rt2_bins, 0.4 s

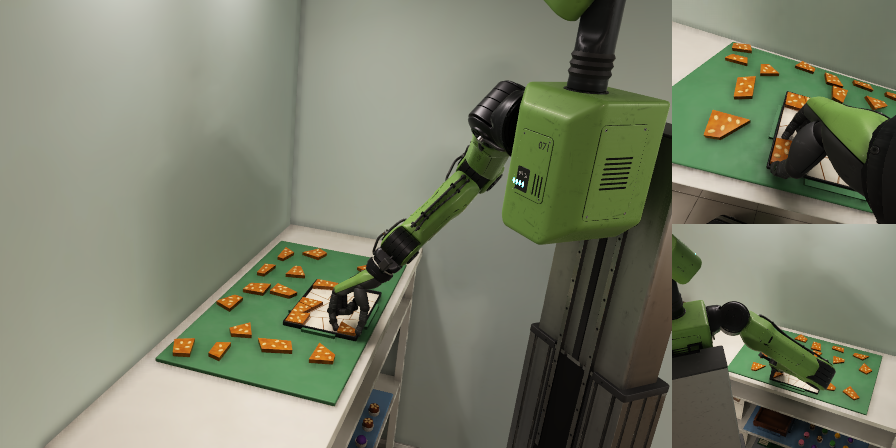R 268 -349 882, 15 29 -94, 68 -72 -12, 25, tips 14 18 124, 15 71 125, 6 43 69, -10 41 60. Base. Camera 823 800 1618, -38 -85 -36, -92 38 7

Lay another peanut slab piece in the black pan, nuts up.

0 128 128 130 128 128 128 176 128 122 128 128 134 128 128 128 128 128 128 128 128 128 128
